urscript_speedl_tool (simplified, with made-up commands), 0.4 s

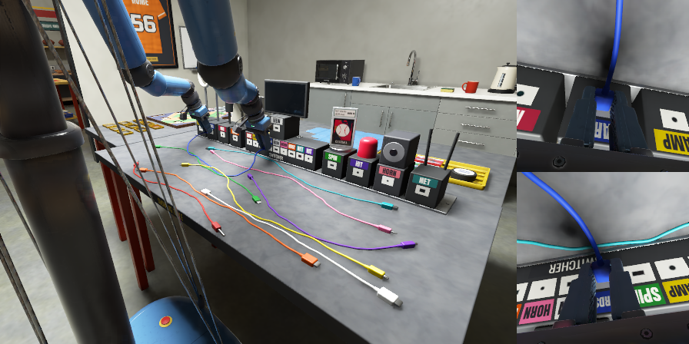R 25 313 1011, 28 92 28, -71 0 70, 19. L -250 314 1283, 30 91 29, -71 1 70, 19. Base. Camera 377, 0 39 92, 100 1 0

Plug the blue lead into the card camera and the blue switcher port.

right: speedl(in_tool([0.024, -0.001, -0.012, 0.00, 0.00, 0.00]), a=5)
right: rq_move(255)
left: speedl(in_tool([0.026, -0.001, -0.012, 0.00, 0.00, 0.00]), a=5)
left: rq_move(255)
set_base([0.003, 0.001, -0.005])
